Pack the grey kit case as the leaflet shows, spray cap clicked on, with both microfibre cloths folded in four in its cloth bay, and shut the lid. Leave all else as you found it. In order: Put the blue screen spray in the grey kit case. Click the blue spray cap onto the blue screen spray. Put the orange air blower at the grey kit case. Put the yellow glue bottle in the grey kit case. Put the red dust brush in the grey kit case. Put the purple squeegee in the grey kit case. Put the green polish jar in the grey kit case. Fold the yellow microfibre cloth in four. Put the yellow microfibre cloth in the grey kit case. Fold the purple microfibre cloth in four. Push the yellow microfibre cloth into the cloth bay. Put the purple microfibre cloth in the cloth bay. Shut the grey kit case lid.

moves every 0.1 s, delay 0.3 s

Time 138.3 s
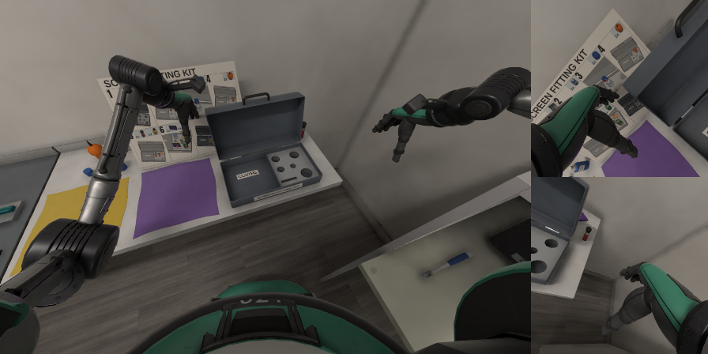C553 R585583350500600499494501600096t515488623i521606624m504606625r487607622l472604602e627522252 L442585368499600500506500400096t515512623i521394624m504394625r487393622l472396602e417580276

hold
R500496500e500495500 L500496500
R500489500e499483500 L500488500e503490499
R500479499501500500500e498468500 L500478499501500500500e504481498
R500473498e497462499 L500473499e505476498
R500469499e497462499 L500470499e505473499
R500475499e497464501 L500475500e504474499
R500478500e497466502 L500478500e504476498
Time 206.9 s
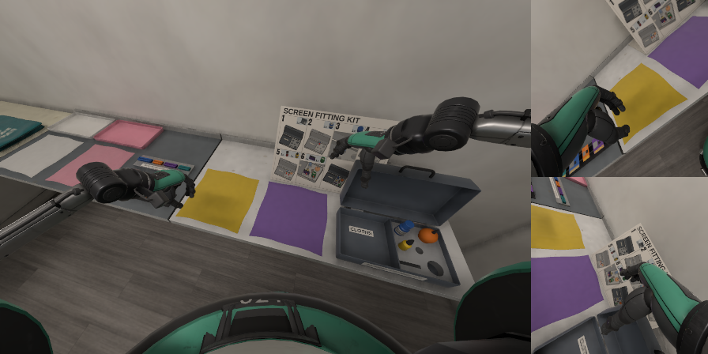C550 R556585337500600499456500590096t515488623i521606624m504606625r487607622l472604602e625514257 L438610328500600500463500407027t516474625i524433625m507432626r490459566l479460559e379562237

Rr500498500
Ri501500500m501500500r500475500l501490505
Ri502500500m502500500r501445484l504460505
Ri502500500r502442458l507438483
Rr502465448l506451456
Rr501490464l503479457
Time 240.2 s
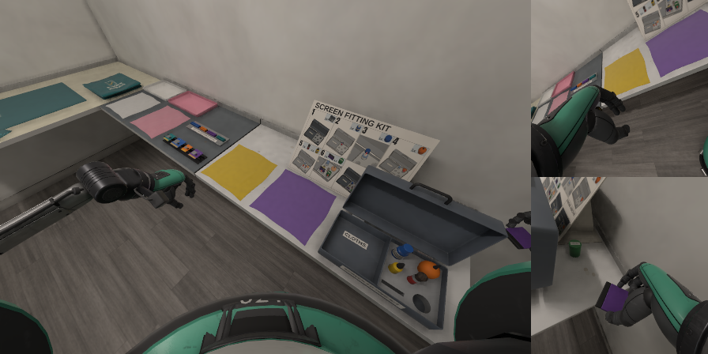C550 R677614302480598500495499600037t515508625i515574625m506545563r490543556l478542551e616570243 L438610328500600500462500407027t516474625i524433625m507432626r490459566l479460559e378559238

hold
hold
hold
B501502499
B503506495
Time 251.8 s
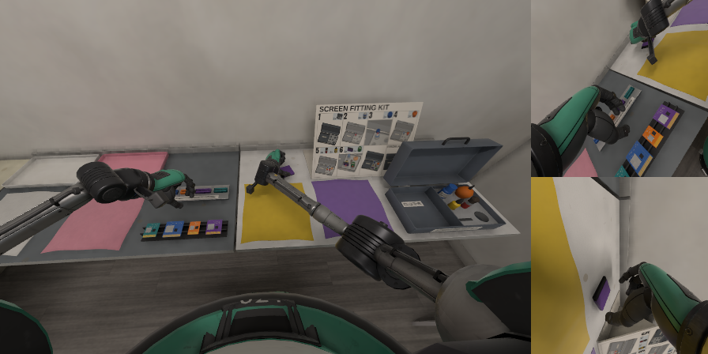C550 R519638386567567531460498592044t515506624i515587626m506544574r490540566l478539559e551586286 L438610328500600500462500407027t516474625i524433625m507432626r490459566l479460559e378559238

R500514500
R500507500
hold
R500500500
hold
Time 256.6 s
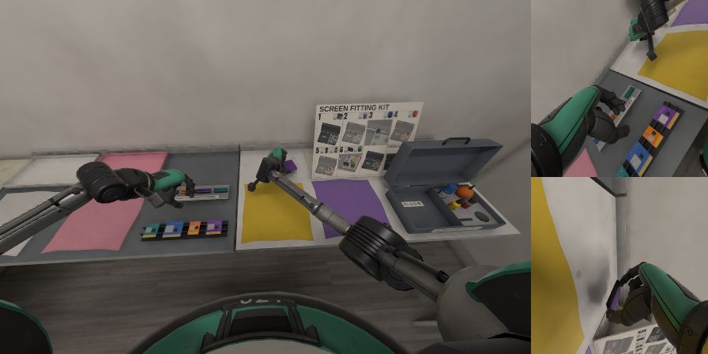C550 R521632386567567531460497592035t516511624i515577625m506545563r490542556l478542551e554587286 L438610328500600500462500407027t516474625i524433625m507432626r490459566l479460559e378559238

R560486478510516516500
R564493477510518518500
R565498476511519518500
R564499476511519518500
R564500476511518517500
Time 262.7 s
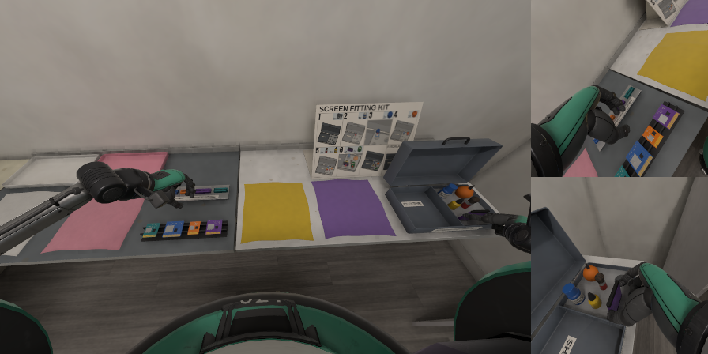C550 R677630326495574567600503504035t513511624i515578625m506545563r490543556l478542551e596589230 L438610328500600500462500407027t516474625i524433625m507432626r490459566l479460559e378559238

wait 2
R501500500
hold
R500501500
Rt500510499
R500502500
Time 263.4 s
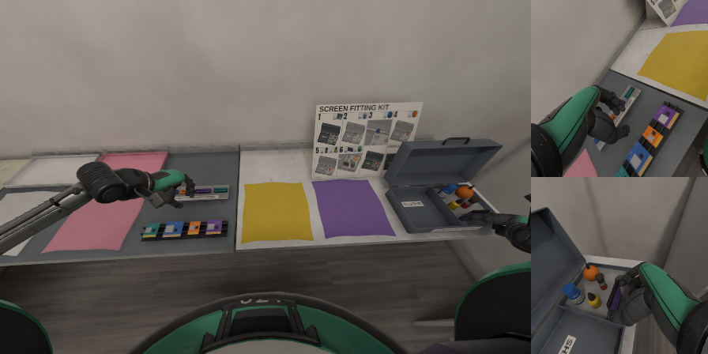C550 R677630326494575566600503504035t513511624i515578625m506545563r490543556l478542551e597589230 L438610328500600500462500407027t516474625i524433625m507432626r490459566l479460559e378559238

R500502500
R500502500
R500503499
R500504499
R500505500
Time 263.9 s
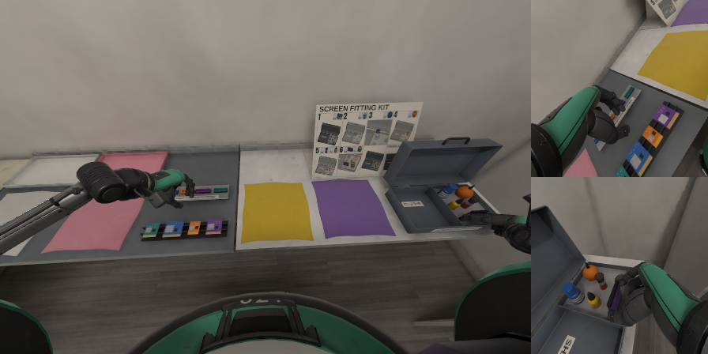C550 R677631326494574567600503505035t513512624i515578625m506545563r490543556l478542551e597589230 L438610328500600500462500407027t516474625i524433625m507432626r490459566l479460559e378559238

R500504500
R500504500
R500504500
R500504500
R500503500
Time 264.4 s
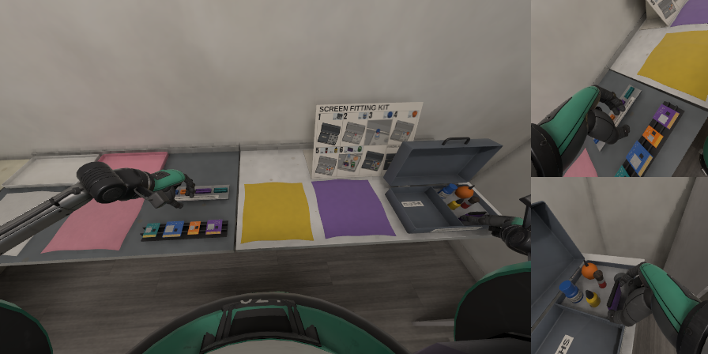C550 R677633326494574567600503504035t513512624i515578625m506545563r490543556l478542551e597589231 L438610328500600500462500407027t516474625i524433625m507432626r490459566l479460559e378559238

hold
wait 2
Rt500505500i500496500
Rt500501500i500499500
Rt500499500i500501500
Rt500498500i500501500
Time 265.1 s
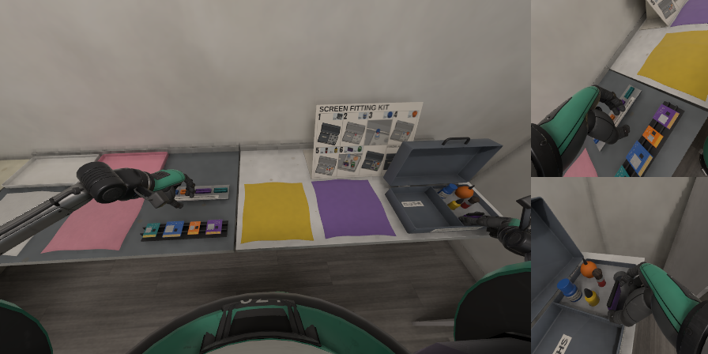C550 R677634326494574566600503504035t513511624i515578625m506545563r490543556l478542551e596589231 L438610328500600500462500407027t516474625i524433625m507432626r490459566l479460559e378559238

Rt500498500i500502500
Rt500497500i500503500
Rt500496500
Rt500496500
Rt500495500
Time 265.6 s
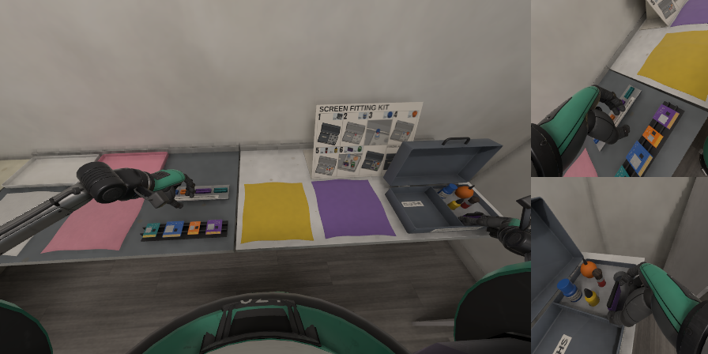C550 R677634326494574567600503504038t513509624i515580625m506545563r490543556l478542551e596589231 L438610328500600500462500407027t516474625i524433625m507432626r490459566l479460559e378559238

R499500500
R499493500
R499481499500499500500t500495499
R503473494497494498500t500495499
R508473486493485496500t501502500i500502500m500499505r500499502l500499501
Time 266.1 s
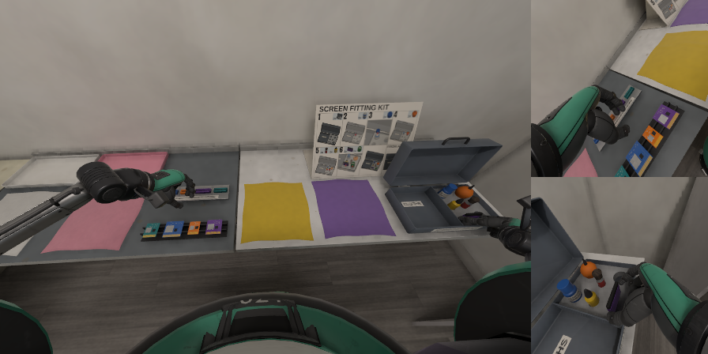C550 R677634326494574567600503504040t513508624i515582625m506545563r490543556l478542551e596589231 L438610328500600500462500407027t516474625i524433625m507432626r490459566l479460559e378559238

R511478480490478495500t501504501m500499506r500498506l501498505
R512484477488475495500t501505501i500502500m500500506r500499504l500499504
R513486478488474494500t501503500m500500506l500499502
R512486478488474494500m500500505r500500502l500500502
R512486478489474494500m500500504
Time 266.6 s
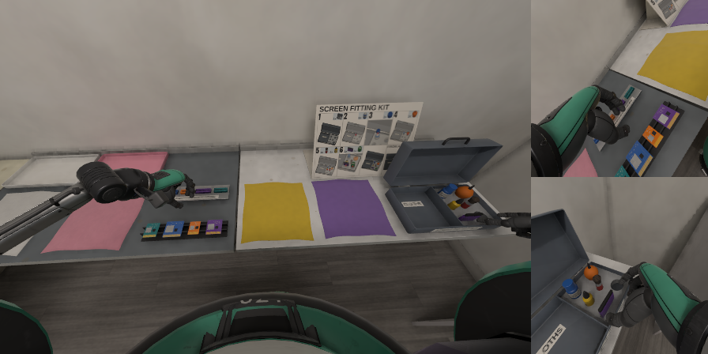C550 R680623320485581556597500526042t514507624i515584625m506544568r490541560l478540554e605581224 L438610328500600500462500407027t516474625i524433625m507432626r490459566l479460559e378559238

R511486478489474494500m500500502r500500502
R511487479488475494500r500500502l501500502
R511487479488475494500r500500502
R510487479488474494500r500500502
R510487479489475494500l500500501
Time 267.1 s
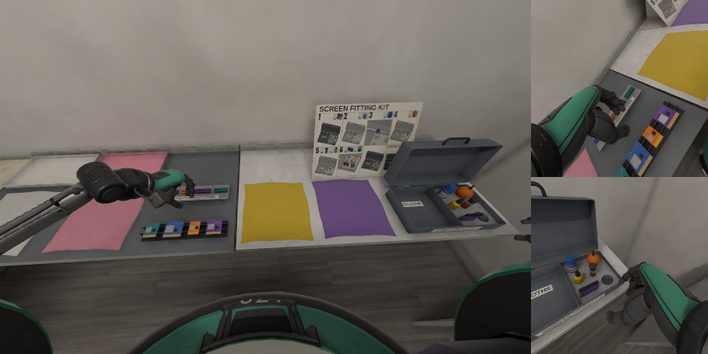C550 R685616307475592529575499566040t515509624i515585625m506544574r490541563l478540557e616567221 L438610328500600500462500407027t516474625i524433625m507432626r490459566l479460559e378559238

R508489482490478495500r500499501
R506492485492483496500r500499501
R504494491495489497500
hold
R501499499
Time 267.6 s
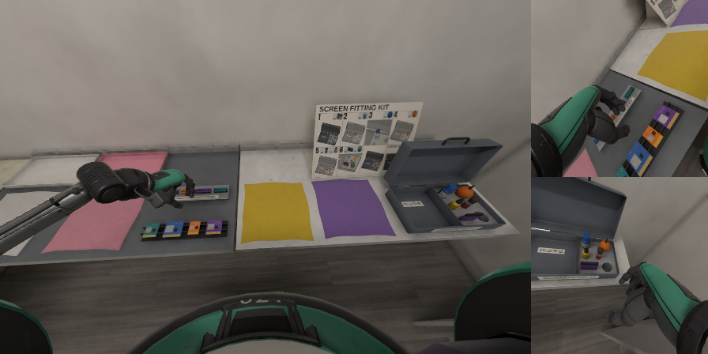C550 R690611297478598502543508590040t515509624i515585625m506544574r490541566l478540559e622558228 L438610328500600500462500407027t516474625i524433625m507432626r490459566l479460559e378559238

R500500499499500500500
hold
R500500500
B499498502
B498494505
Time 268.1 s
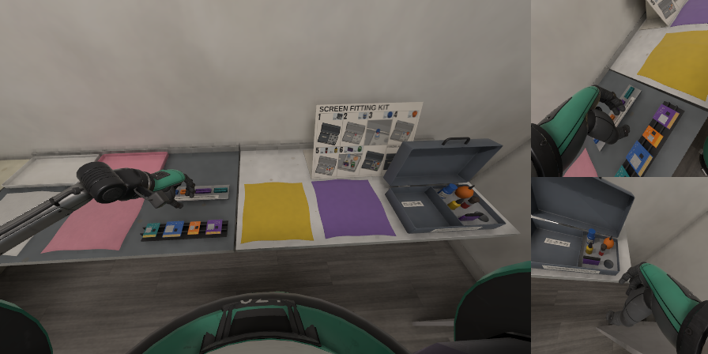C550 R691610295480598497537510592040t515509624i515585625m506544574r490540566l478540559e623555230 L438610328500600500462500407027t516474625i524433625m507432626r490459566l479460559e378559238

B497490509
B495485513
B493481518
B492477522
B491473525
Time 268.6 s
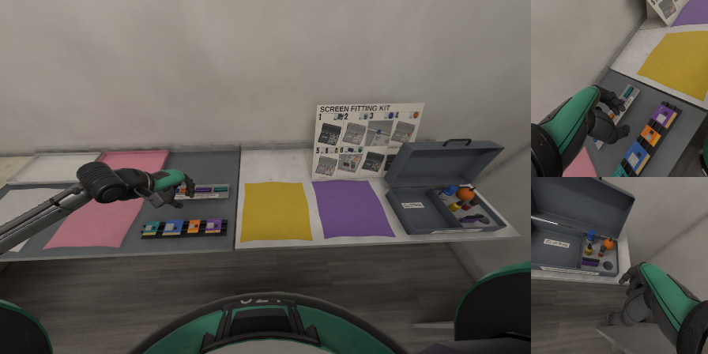C550 R691609295480598497537510592040t515509624i515585625m506544574r490540566l478540559e623555229 L438610328500600500463500407027t516474625i524433625m507432626r490459566l479460559e378559238

B490469528
B489465531
B488462534
B487459537
B486458539
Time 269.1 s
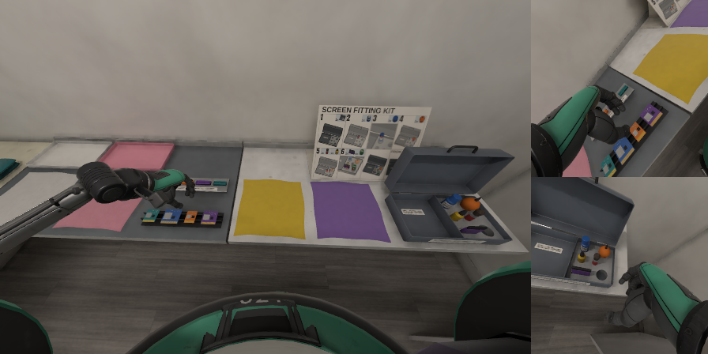C550 R691609295480598497537510592040t515509624i515585625m506544574r490540566l478540559e622555229 L438610328500600500463500407027t516474625i524433625m507432626r490459566l479460559e377559240

B486455541
B485453543
B485451544
B485451545
B485450545
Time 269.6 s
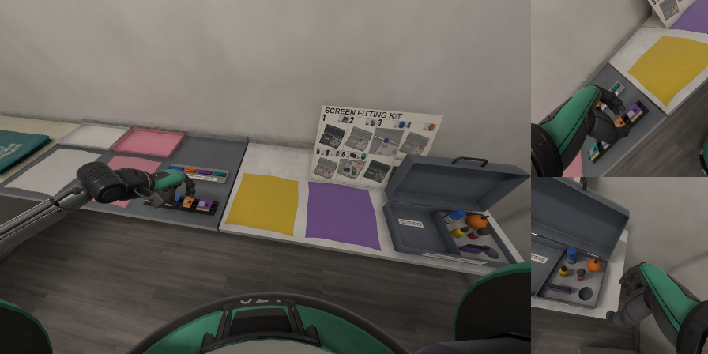C550 R691609295480598497537510592040t515509624i515585625m506544574r490540566l478540559e621555229 L438610328500600500462500407027t516474625i524433625m507432626r490459566l479460559e376559240

B484450546
B484450545
B485451545
B485452543
B486454542
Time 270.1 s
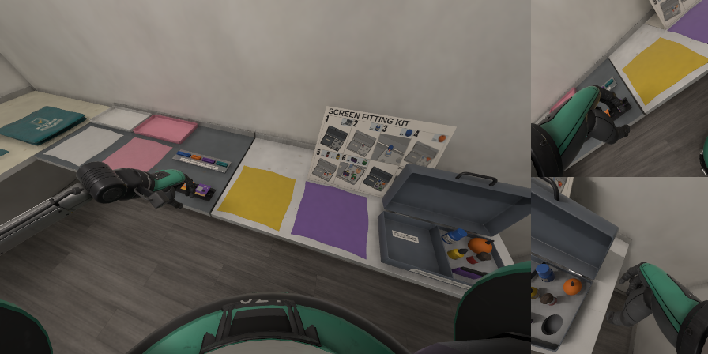C550 R691610295480598497537511592040t515509624i515585625m506544574r490540566l478540559e621555228 L438610328500600500462500407027t516474625i524433625m507432626r490459566l479460559e376559241

B486456540
B487458539
B487460536
B488464533
B489467530
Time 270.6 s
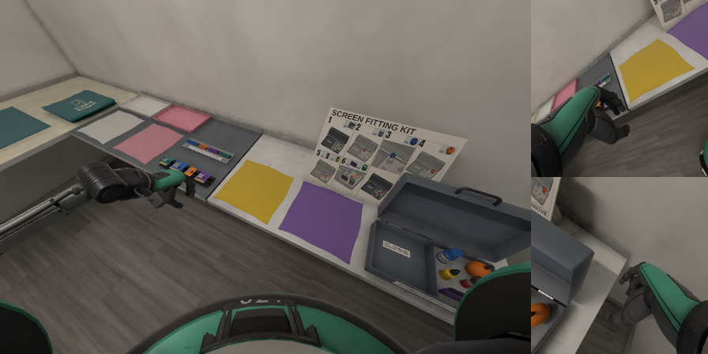C550 R691610295480598497537511592040t515509624i515585625m506544574r490540566l478540559e621555229 L438610328500600500462500407027t516474625i524433625m507432626r490459566l479460559e376559240

B491471527
B492474524
B493478520
B494482516
B495487512
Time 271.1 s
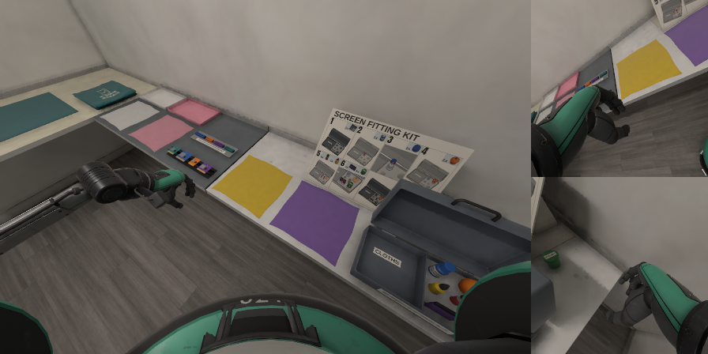C550 R691610295480598497537511592040t515509624i515585625m506544574r490540566l478540559e622555229 L438610328500600500462500407027t516474625i524433625m507432626r490459566l479460559e376559239

B497492508
B498496504
hold
hold
hold
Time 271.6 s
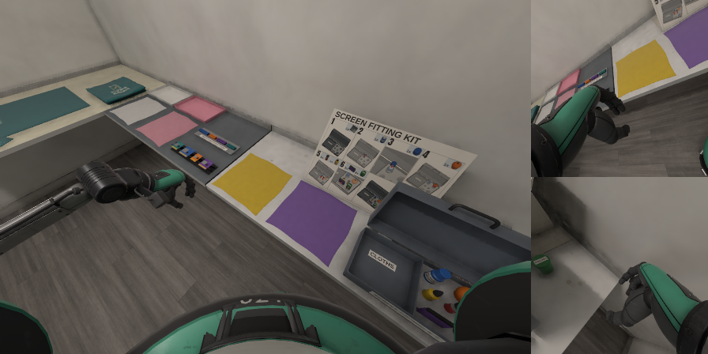C550 R691610295480598497537511592040t515509624i515585625m506544574r490540566l478540559e623555230 L438610328500600500462500407027t516474625i524433625m507432626r490459566l479460559e377559238

hold
hold
Rt500498500i501502500m500500502
Rt500493501i503509501m499503518
Rt500486501i505513501m498519539
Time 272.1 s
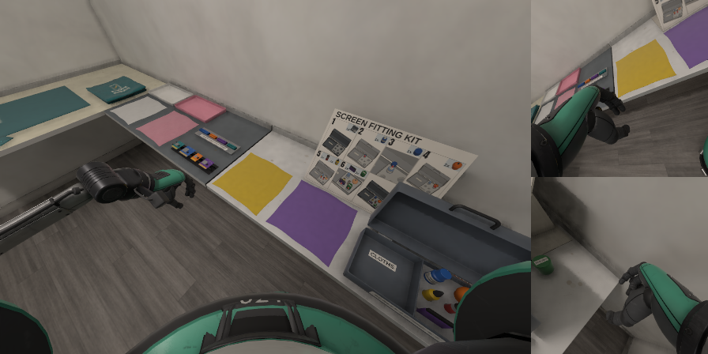C550 R691610295480598497537510592040t515509624i515585625m506544574r490540566l478540559e623555230 L438610328500600500462500407027t516474625i524433625m507432626r490459566l479460559e378559238

Rt500483499i506517499m500551545
Rt500487498i506511498m501553530
Rm502540509
Rm501518500
Ri500501500
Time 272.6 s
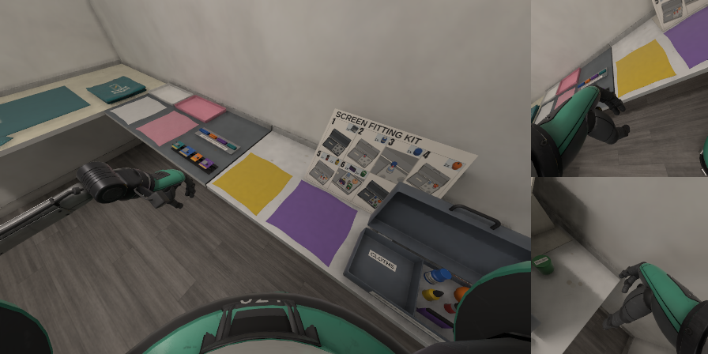C550 R691610295480598497537510592083t515492624i521602625m505578623r490540566l478540559e623555230 L438610328500600500462500407027t516474625i524433625m507432626r490459566l479460559e378559238

hold
hold
R490503506499495502500t500510501i500495501m500495500
R480507513498490504500t500515502i500490501m500490500
R473510518498486506500t500515501i500489500m500488500
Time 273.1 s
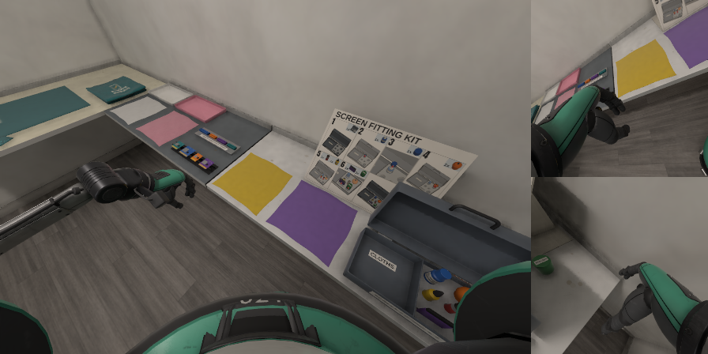C550 R691610295480598497537510592096t515488623i524605624m506606625r490540566l478540559e623555230 L438610328500600500462500407027t516474625i524433625m507432626r490459566l479460559e378559238

R471510519497485506500t500512500i500493499m500488500
R471510519497485506500t500511500i500492499m500488500
R471510519498485506500t500506500i500489500m500488500
R470510519498486506500t500504500i500499500m500499500
R469510518498488506500t500508499i500499500m500499499r500500498l501500499
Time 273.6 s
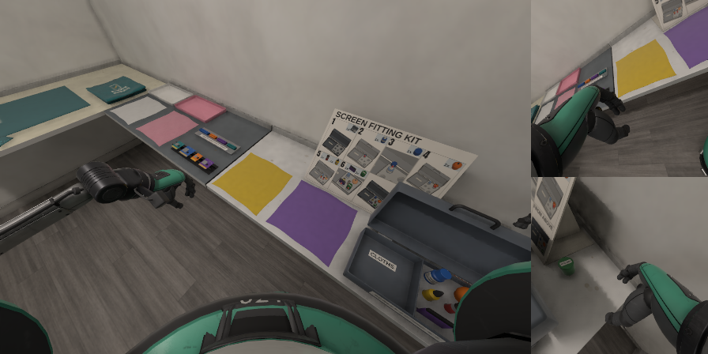C550 R680614301474596488517516597069t515507625i523592625m506591625r490540566l478540559e624555234 L438610328500600500463500407027t516474625i524433625m507432626r490459566l479460559e378559238

R469509518498490505500t500501500i500496500m500497500r500500501l500499500
R468508517499492504500t500501500i500496500m500496500r500501500
R467507516500495502500t500497500i500499500m500499500r500500501l500500501e498506496
R467507515500497501500i500498500m500499500e497506491
R467506514e497507490
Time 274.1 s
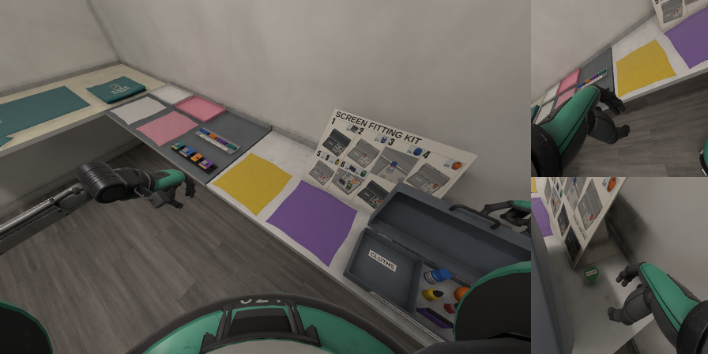C550 R664619310469592478494521598053t515515624i523583625m506582625r490540566l479539559e623557241 L438610328500600500463500407027t516474625i524433625m507432626r490459566l479460559e378559238

R468507513e496508491
R474511511
R483516507
R492512504
R497505501
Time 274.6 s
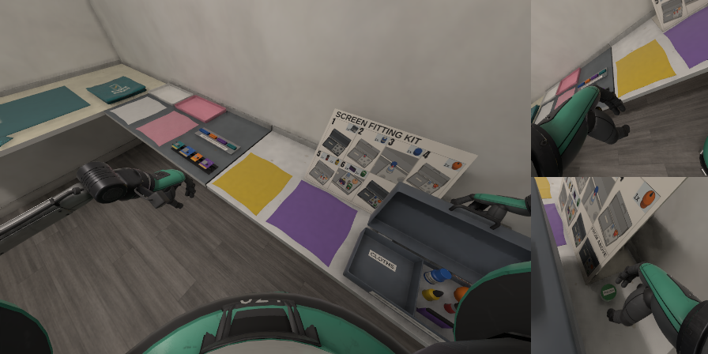C550 R647623317469592476489521597053t515513624i523581626m506581625r490540566l479539560e622560238 L438610328500600500463500407027t516474625i524433625m507432626r490459566l479460559e378559238

R500500500
hold
hold
R500509500
R500519500
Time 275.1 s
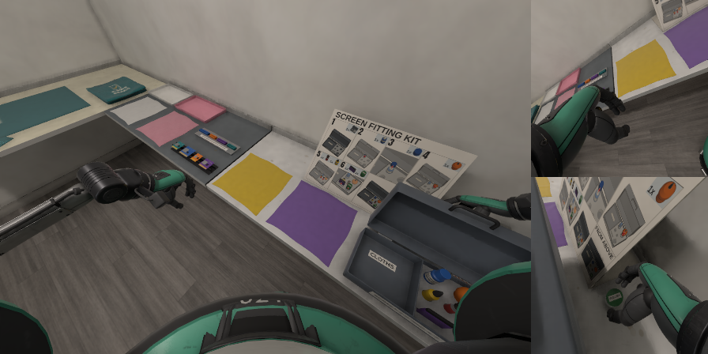C550 R644627319468592477490521597053t515513624i523581626m506581625r490540566l479539560e621562238 L438610328500600500462500407027t516474625i524433625m507432626r490459566l479460559e378559238

R500524500
R501521501501500501500
R500513500
hold
R500500500500500499500
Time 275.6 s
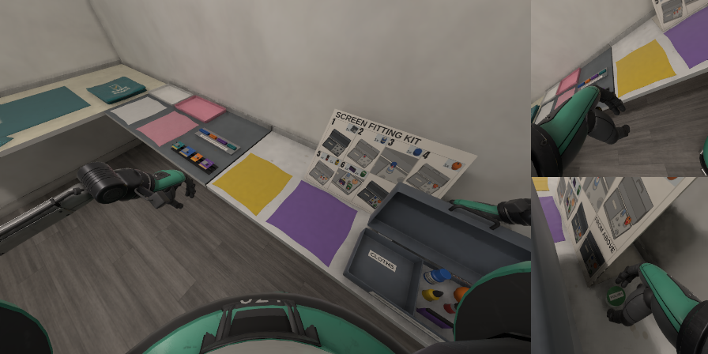C550 R644634319468592477489521597053t515513624i523581626m506581625r490540566l479539560e620565240 L438610328500600500462500407027t516474625i524433625m507432626r490459566l479460559e378559238

Rt500503500i500497500m500497500
Rt500505500i500495500m500495500
R500499500t500505500i500495500m500495500
Rt500504500i500495500m500495500
Rt500504500i500495500m500495500
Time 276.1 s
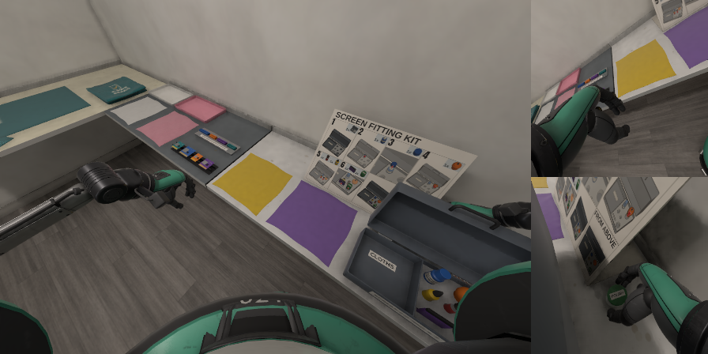C550 R644636319468592477489520597050t515514624i523579626m506579625r490540566l479539560e619566241 L438610328500600500462500407027t516474625i524433625m507432626r490459566l479460559e378559238

Rt500504500i500495500m500495500
Rt500504500i500495500m500495500
Rt500501500i500499500m500499500
Rt501508499i500497499m500497499r500500499l500500499
Rt501516497i499493498m500494497r500500497l501500497
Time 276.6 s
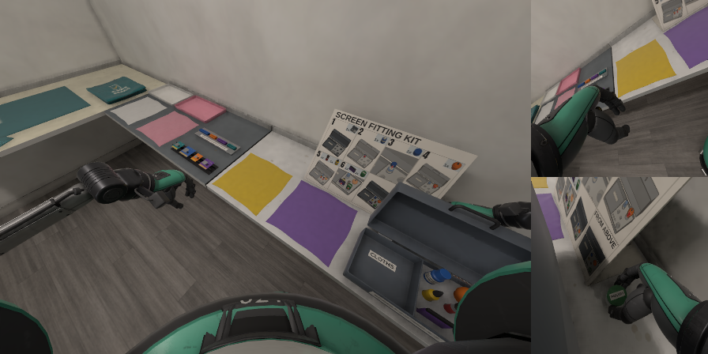C550 R644636319468592477489520597037t515519624i523571626m506571626r490540566l479539560e619566241 L438610328500600500462500407027t516474625i524433625m507432626r490459566l479460559e378559238

Rt502521495i499490497m500491496
Rm500491497r500500497l501501497
Rt502520495i499489497m500490497r500500497
Ri499489498r500500497l500500498
Rr500500497l500500498
hold
R500493500r500501497l500501498
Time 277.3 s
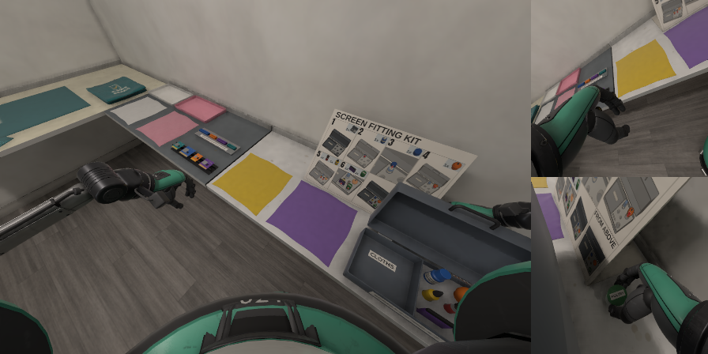C550 R644636319468592477489520597034t515521624i524570625m506571625r490540562l479540556e619566241 L438610328500600500462500407027t516474625i524433625m507432626r490459566l479460559e378559238

R500481500
R507472497
R518469491r500501498l500501498
R530473486
R538479483
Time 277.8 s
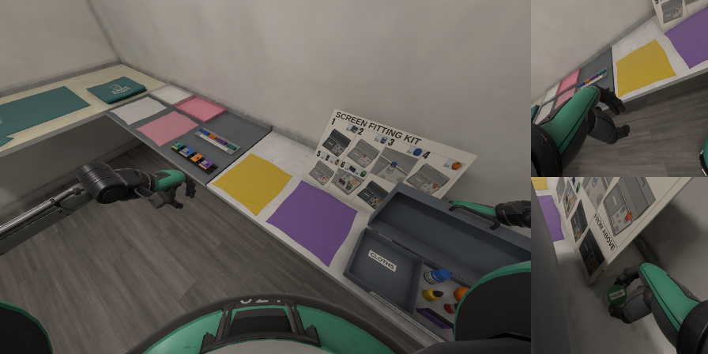C550 R644633319468592477490520597034t515521624i524570625m507571625r490541558l479541553e619565240 L438610328500600500462500407027t516474625i524433625m507432626r490459566l479460559e378559238

R541486480499503501500r499502499
R542487478500507500500
R541488475500511500500
R540487472499515500500
R538488471499520500500
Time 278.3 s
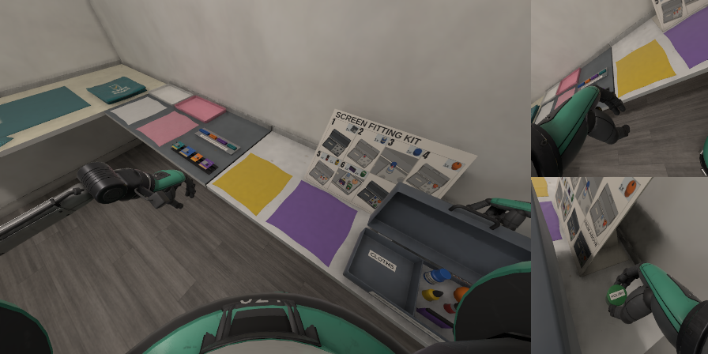C550 R659621312467592478491520597034t515521624i524570626m507571625r490542556l478542551e623559241 L438610328500600500462500407027t516474625i524433625m507432626r490459566l479460559e378559238

R538488470499524499500
R537489469500526499500
R537488469500527500500
R533490471499524500500
R527492477499520500500e502492492
